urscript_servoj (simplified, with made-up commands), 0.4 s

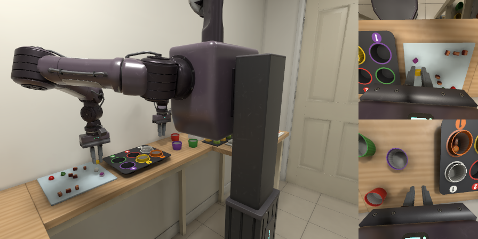R joints 98 37 -113 87 -69 10 142, 535 -192 88, 0 7 -100, 3 100 7, 18. L joints 100 47 -115 102 -71 3 136, 475 235 87, 0 0 -100, 14 99 1, 16. Torso joints 791. Base. Camera -316 565 442, 66 -71 -23, -74 -68 -2
right: servoj([1.7070, 0.6412, -1.9733, 1.5109, -1.2011, 0.1667, 2.4783])
right: rq_move(213)
left: servoj([1.7534, 0.8283, -2.0105, 1.7792, -1.2468, 0.0483, 2.3681])
left: rq_move(219)
set_torso([0.791])
set_base([0.000, 0.000, 0.0000])

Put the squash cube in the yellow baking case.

right: servoj([1.7502, 0.7710, -2.0655, 1.3722, -1.1897, 0.2474, 2.2144])
left: servoj([1.6956, 0.5515, -1.9169, 1.8061, -1.2715, 0.0312, 2.7358])
left: rq_move(222)
set_torso([0.789])
set_base([0.000, 0.000, -0.0004])
